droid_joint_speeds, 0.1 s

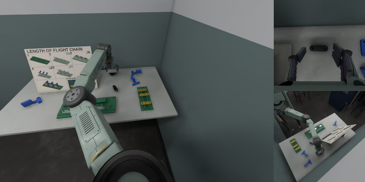R joints -40 87 73 57 109 78 -16, 979 144 54, 43 0 -90, 1 -100 0, 81. Torso joints 617. Base. Camera 237 -7 529, 70 -6 -71, -8 -100 0

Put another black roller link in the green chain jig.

[0.00, 0.00, 0.00, 0.00, 0.00, 0.00, 0.00, 0.33, 0.000, 0.000, 0.000, 0.00]
